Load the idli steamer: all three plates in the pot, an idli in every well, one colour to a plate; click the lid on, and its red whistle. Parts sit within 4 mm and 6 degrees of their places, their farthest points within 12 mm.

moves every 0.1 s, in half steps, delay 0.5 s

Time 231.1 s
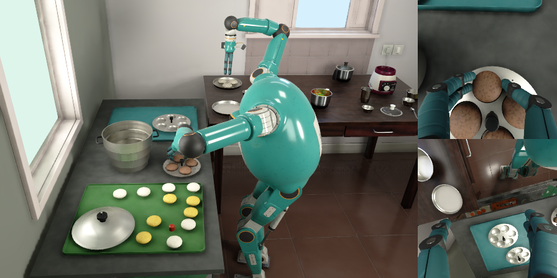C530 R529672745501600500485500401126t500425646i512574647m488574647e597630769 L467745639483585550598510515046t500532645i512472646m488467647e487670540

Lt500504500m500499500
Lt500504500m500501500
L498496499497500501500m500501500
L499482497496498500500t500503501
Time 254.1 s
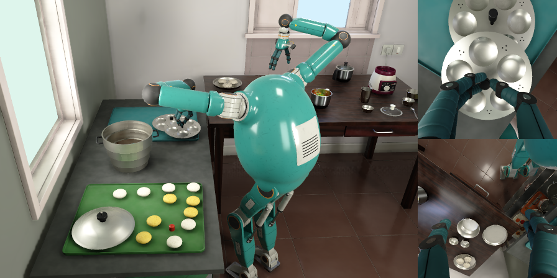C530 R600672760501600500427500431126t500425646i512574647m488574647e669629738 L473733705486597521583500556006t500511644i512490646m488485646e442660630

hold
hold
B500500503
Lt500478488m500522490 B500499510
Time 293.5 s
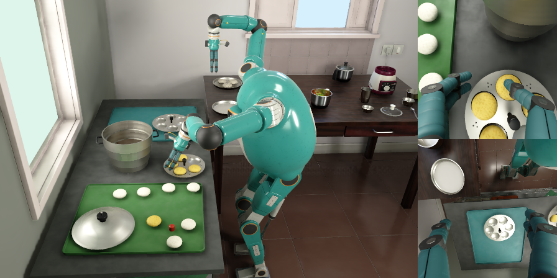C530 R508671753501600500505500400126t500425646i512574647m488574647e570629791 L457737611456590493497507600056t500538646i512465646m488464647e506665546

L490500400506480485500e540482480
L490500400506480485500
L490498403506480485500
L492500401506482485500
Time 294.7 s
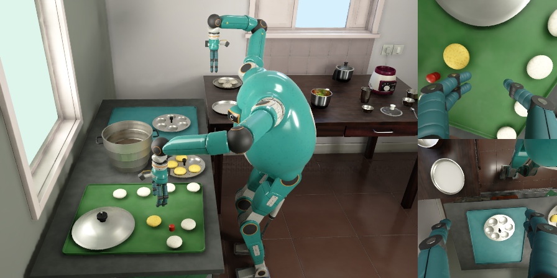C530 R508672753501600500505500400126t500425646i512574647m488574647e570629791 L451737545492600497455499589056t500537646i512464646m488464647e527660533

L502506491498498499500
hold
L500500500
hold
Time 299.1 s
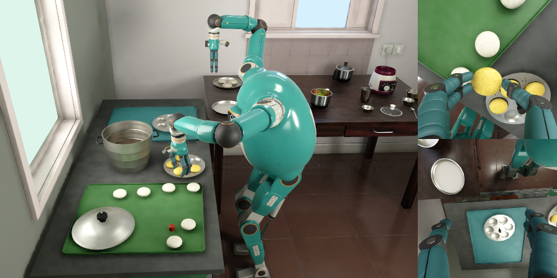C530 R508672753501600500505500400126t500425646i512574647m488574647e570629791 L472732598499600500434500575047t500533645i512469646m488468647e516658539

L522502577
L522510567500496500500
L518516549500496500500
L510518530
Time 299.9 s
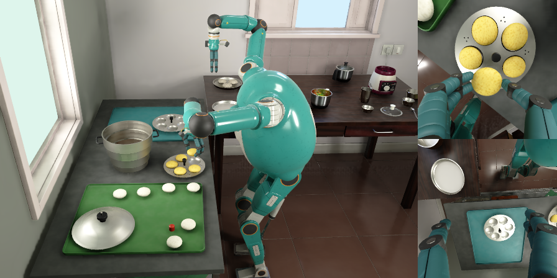C530 R508672753501600500505500400126t500425646i512574647m488574647e570629791 L485733634500600499428501569047t500533645i512469646m488468647e494661561

L502526501
L499536502
L499542502e494520505
L502538501e495516506
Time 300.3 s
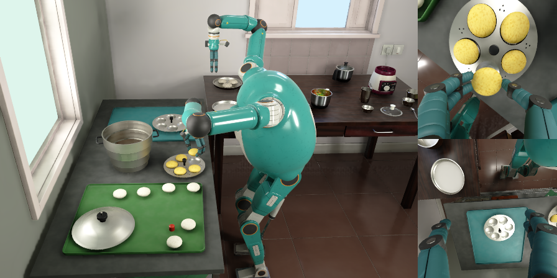C530 R508672753501600500505500400126t500425646i512574647m488574647e570629791 L485735636500600500428500569047t500533645i512469646m488468647e493662563

L502526501
L500512500
L500506500
hold
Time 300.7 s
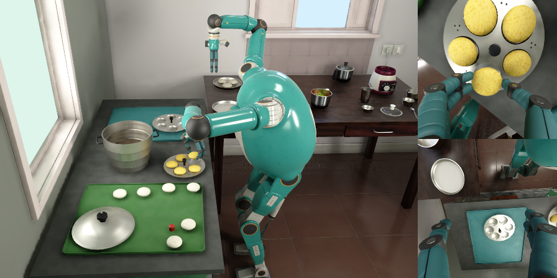C530 R508672753501600500505500400126t500425646i512574647m488574647e570629791 L485742636500600500428500569047t500533645i512469646m488468647e492666564

hold
Li500501500m500502500
Lt500499500m500501500
Lt500501500i500499500m500499500
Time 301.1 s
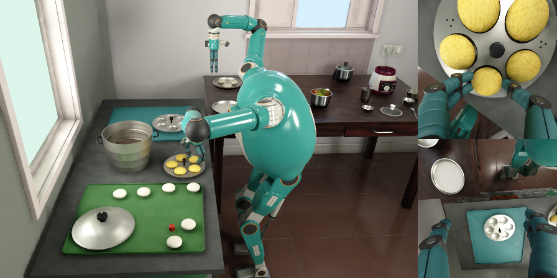C530 R508672753501600500505500400126t500425646i512574647m488574647e570629791 L485746636500600500428500569047t500533645i512469646m488468647e491668564

Lt500503500i500498500m500498500
Lt500504500i500496500m500496500
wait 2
Lm500499500
L500498500t500501500i500499500
L497488498500502500500
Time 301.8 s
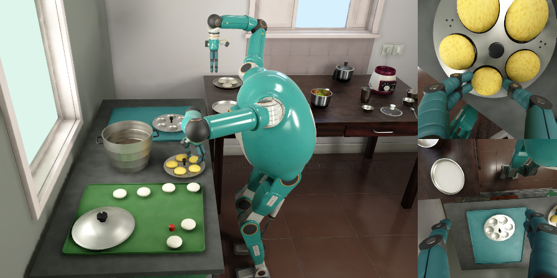C530 R508672753501600500505500400126t500425646i512574647m488574647e570629791 L485746636500600500428500569051t500535645i512467646m488466647e491668564

L494474495500506500500
L486468489500512500500
L478468483500520500500
L470472477500526500500
L466478475500530500500
L469484474500528500500
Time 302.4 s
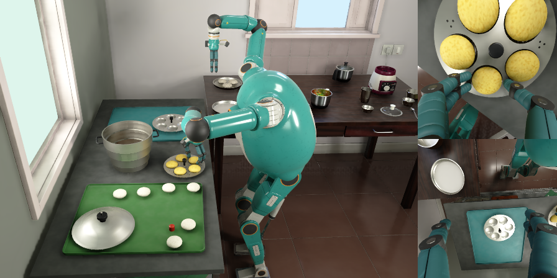C530 R508672753501600500505500400126t500425646i512574647m488574647e570629791 L485744636500600500429500570056t500537645i512464646m488464647e492667563

L473488480500522500500
L481492486500518500500
L487496490500512500500
hold
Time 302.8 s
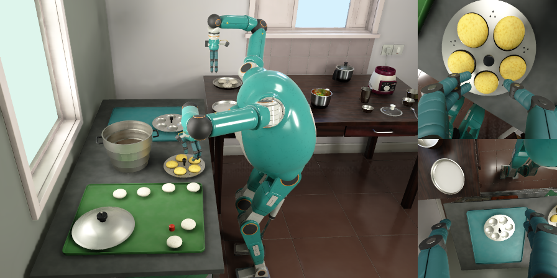C530 R508672753501600500505500400126t500425646i512574647m488574647e570629791 L479737632500600500441500581056t500537645i512464646m488464647e494663560

hold
L500500500
hold
L500502500t500496500i500504500m500504500
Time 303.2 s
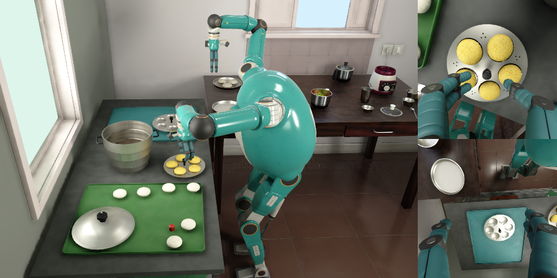C530 R508672753501600500505500400126t500425646i512574647m488574647e570629791 L474735628500600500455500589056t500537645i512464646m488464647e496662558

L500514500t500488500i500512500m500512500
L500526500m500512500
L500532500t500498500i500501500m500502500
L500530500t500496499i500503499m500503499
L500516500t500499500i500501500m500501500
L500504500t500495499i500504499m500505499
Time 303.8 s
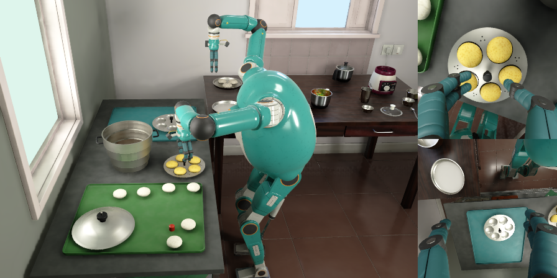C530 R508672753501600500505500400126t500425646i512574647m488574647e570629791 L474736627500600500456500590053t500536645i512466646m488465647e496663558

Li500503500
Lt500498500m500503500
Lt500498500
Lt500499501i500502501m500502501
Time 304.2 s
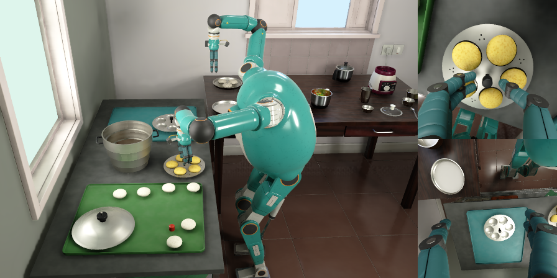C530 R508672753501600500505500400126t500425646i512574647m488574647e570629791 L473742627500600500456500590038t500528645i512473646m488473646e495666558

Lt500496501i500504501m500504501
Lm500505500
Lt500495500i500505500m500506500
Lt500494500i500506500m500506500
Lt500494500i500506500m500505500
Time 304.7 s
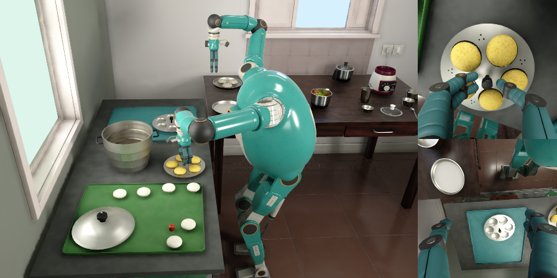C530 R508672753501600500505500400126t500425646i512574647m488574647e570629791 L473742628500600500456500590030t500524645i512476646m488477646e495666558

Lt500495500i500506500m500506500
Lt500500499i500506500m500506500
Lt500501500i500506500m500501500
Li500506499
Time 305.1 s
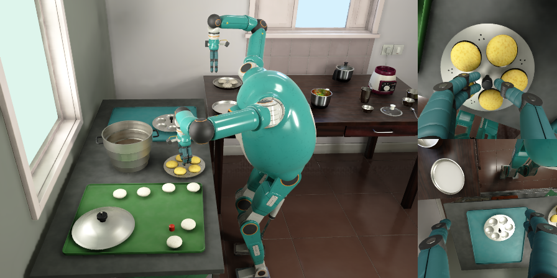C530 R508672753501600500505500400126t500425646i512574647m488574647e570629791 L473742628500600500456500590019t500519646i512481647m488483647e495666558

Li500506499
Lt500490496i500507497m500509497
Lt500481492i500512495m500516494
L501498498t500482492m500514494
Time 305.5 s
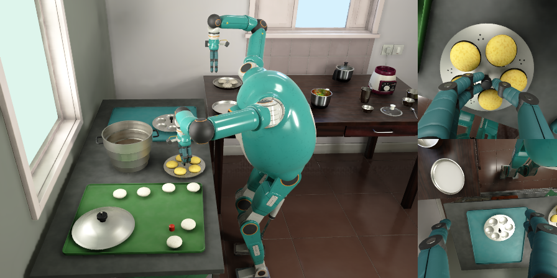C530 R508672753501600500505500400126t500425646i512574647m488574647e570629791 L473742627500600500456500590012t500517646i512488647m488487647e495666558

L501486496t500481491i500513494m500515494
L500470490t500480490i500514493m500516493e510476490
L499452472500496500500e522464477
L499442452500494500500t500479490i500515493m500518492
L500442433500492500500t500477488i500517491m500520490
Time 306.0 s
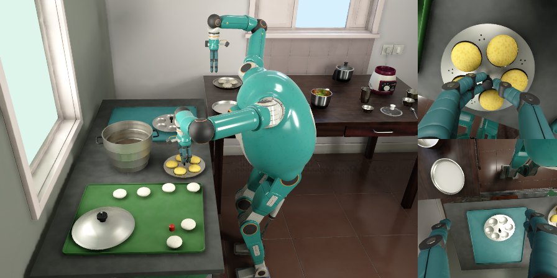C530 R508672753501600500505500400126t500425646i512574647m488574647e570629791 L473742627500600500456500590008t500516645i512491646m488489647e495666558

L499446422500490500500t500475486i500519490m500522489
L499452414500488500500t500473485i500520489m500523488
L500456410500488500500
L500460410498488499500
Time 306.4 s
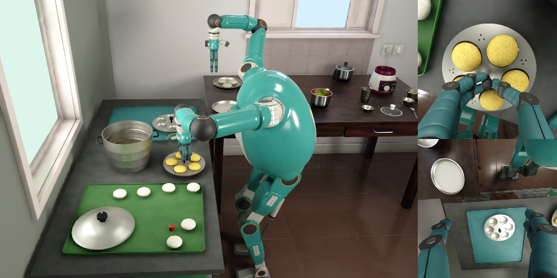C530 R508672753501600500505500400126t500425646i512574647m488574647e570629791 L473734623500600500454500589007t500515645i512491646m488489647e500659553

L500462410498488499500
L498462409500488500500
L500464407500488500500
L500462407500488500500
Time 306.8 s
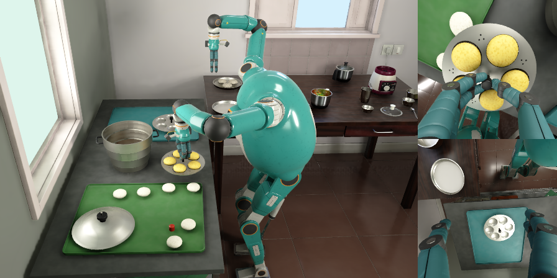C530 R508672753501600500505500400126t500425646i512574647m488574647e570629791 L473723605500600500447499585007t500514644i512492646m488489646e515654541

L498460409498488499500
L500462410498488499500
L500464410499488502500
L500462407499488502500
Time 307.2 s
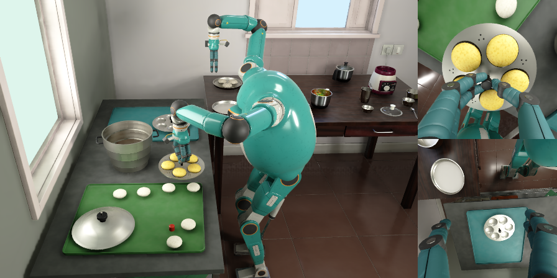C530 R508672753501600500505500400126t500425646i512574647m488574647e570629791 L473715585500600501440500580007t500514644i512492646m488489646e530651533

L500462410498488499500
L500462410498488499500
L499464412500488500500
L500466417500488500500
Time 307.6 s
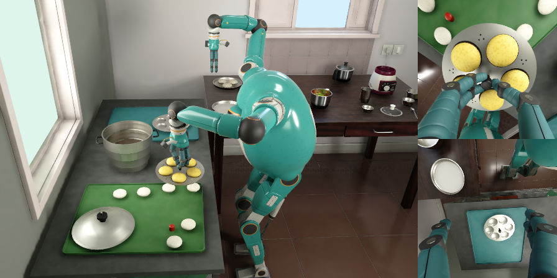C530 R508672753501600500505500400126t500425646i512574647m488574647e570629791 L473706564500600500432500574007t500514644i512492646m488489646e541649530

L500470427497490500500
L498478449497492500500
L498484469
L499490484
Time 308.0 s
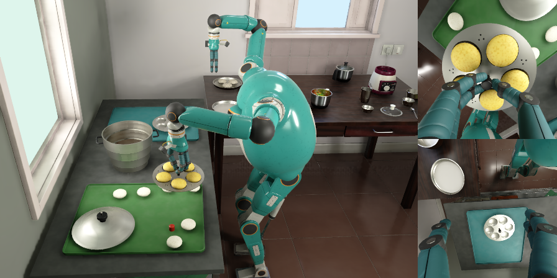C530 R508672753501600500505500400126t500425646i512574647m488574647e570629791 L473698544500600501426500567007t500514644i512492646m488489646e546648529

L501496496t500474486i500519491m500524488
hold
hold
B500500499
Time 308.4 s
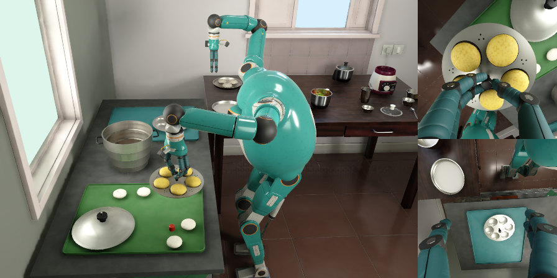C530 R508672753501600500505500400126t500425646i512574647m488574647e570629791 L473693530500600500421500562007t500514644i512492646m488489646e546648529

B500499493
B500498483
B501497471
B501496459
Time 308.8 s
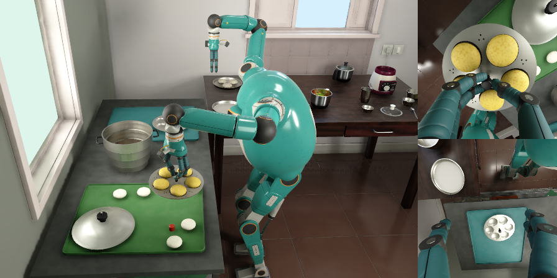C530 R508672753501600500505500400126t500425646i512574647m488574647e570629791 L473692528500600500421500562007t500514644i512492646m488489646e546648529

B501495449
B501494440
B501493433
B501492428
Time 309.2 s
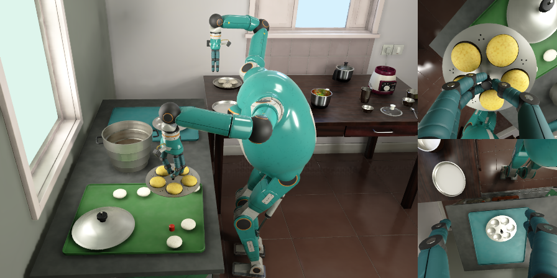C530 R512672757501600500500500400126t500425646i512574647m488574647e576629791 L466692534500600500425500566007t500514644i512492646m488489646e540648532

B501492426
B501492425
B501492425
B501493430
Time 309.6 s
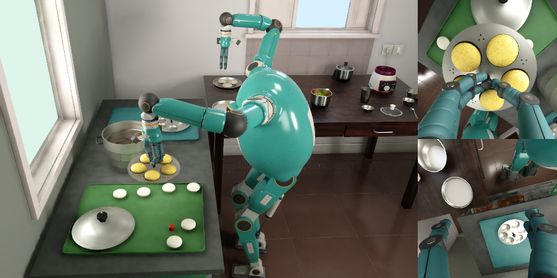C530 R529672769501600500482500402126t500425646i512574647m488574647e598629791 L444692558500600500438500578007t500514644i512492646m488489646e516648542

B501493435
B501494441
B501495449
B501496460
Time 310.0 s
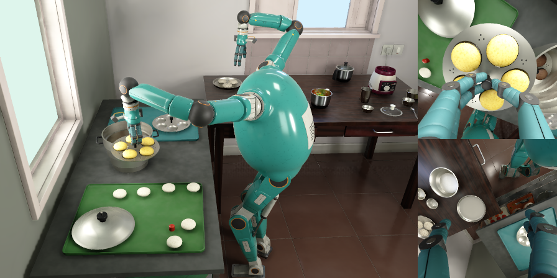C530 R553672780501600500460500408126t500425646i512574647m488574647e626629786 L422692595500600500457500590007t500514644i512492646m488489646e488648563

B500497472
B500498483
hold
hold
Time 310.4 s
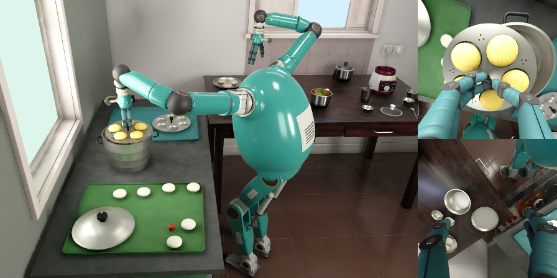C530 R574672784501600500444500417126t500425646i512574647m488574647e647629777 L411692626500600500475500597007t500514644i512492646m488489646e470648583

hold
hold
hold
L502508500
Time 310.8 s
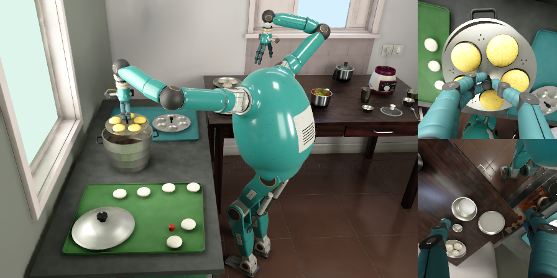C530 R582672785501600500439500421126t500425646i512574647m488574647e653629773 L409692637500600500480500598007t500514644i512492646m488489646e465648590

L504518500
L504522498
L502518498
L502510500
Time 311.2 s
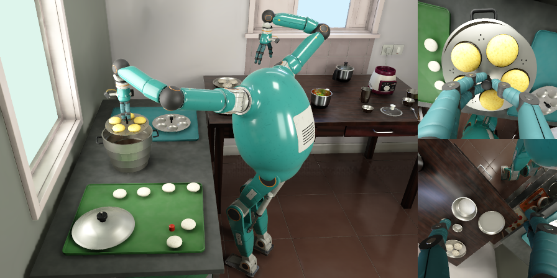C530 R581672785501600500439500421126t500425646i512574647m488574647e653629773 L409692637500600500480500598007t500514644i512492646m488489646e466648589

Lm500525487
hold
hold
L496510494
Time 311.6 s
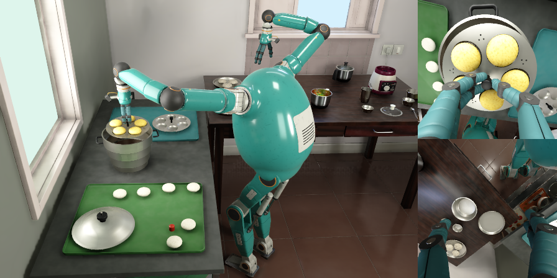C530 R581672785501600500439500421126t500425646i512574647m488574647e653629773 L410697636500600500480500598007t500514644i512492646m488489646e466648588

L491526491502500500500
L494544492
L498556498
L500554500
L500542498
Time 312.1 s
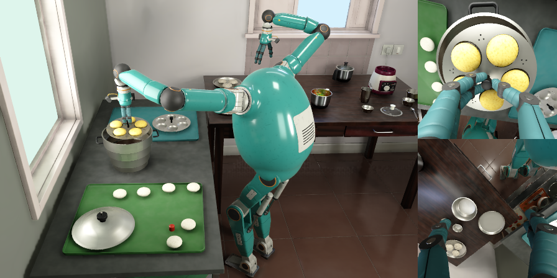C530 R581672785501600500439500421126t500425646i512574647m488574647e653629773 L410697636500600500480500598007t500514644i512492646m488489646e466648588

L502528496
L504518494
L504516496
L502518498
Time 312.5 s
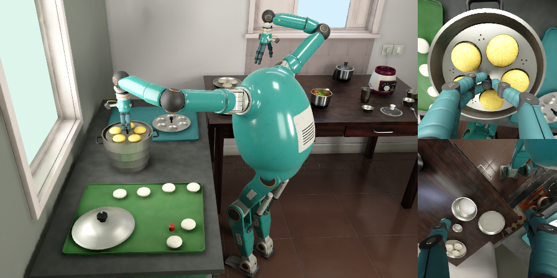C530 R581672785501600500439500421126t500425646i512574647m488574647e653629773 L408708635500600501480499598007t500514644i512492646m488489646e466650588

L500512500
hold
L502498500
hold
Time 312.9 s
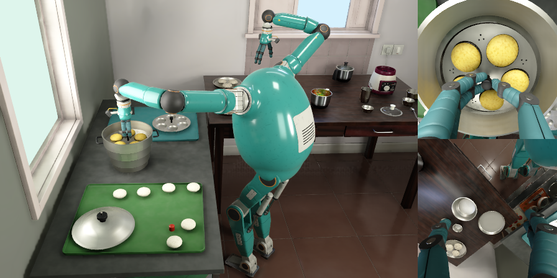C530 R581672785501600500439500421126t500425646i512574647m488574647e653629773 L409714634500600501480499598007t500514644i512492646m488489646e467650587

L500500500
L500508500498500500500
L498518502496500498500
L498526504494500496500
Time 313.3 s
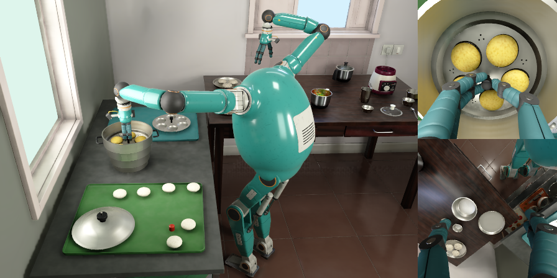C530 R581672785501600500439500421126t500425646i512574647m488574647e653629773 L409717634500600501480499598007t500514645i512492646m488489646e467650587

L498528504494500498500
L498524504496502498500
L500518502496500498500
L500510500
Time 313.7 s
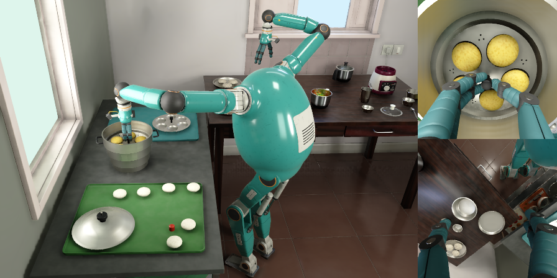C530 R581672785501600500439500421126t500425646i512574647m488574647e653629773 L409718634500600500480500598007t500514645i512492646m488489646e466651588

L500504500500500500500
hold
hold
Lt500487494i500510496m500513494
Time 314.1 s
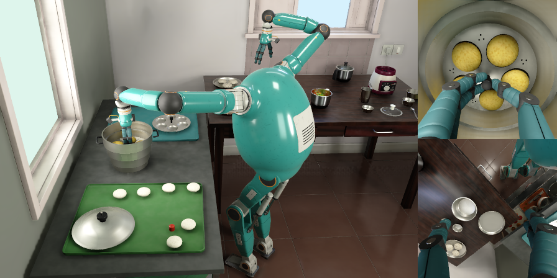C530 R581672785501600500439500421126t500425646i512574647m488574647e653629773 L408724635502600496481504598007t500514645i512492646m488489646e463653590

Lt500499500i500501500m500501500
Lt500501500i500499500m500499500
Lt500502500i500497500m500497500
Lt500503500i500496500m500496500
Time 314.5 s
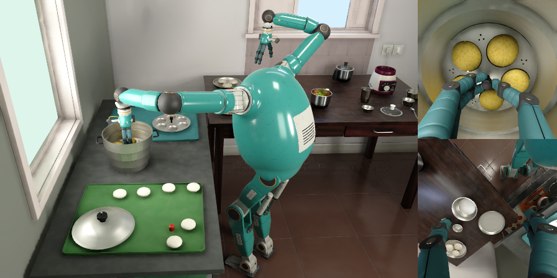C530 R581672785501600500439500421126t500425646i512574647m488574647e653629773 L408724635502600495481505598007t500514644i512492646m488489646e463653590

Lt500508500i500488500m500490500
Lt500516500i500480500m500484500
Lt500512501i500483500m500487500
L500500500t500506500i500491500m500492500
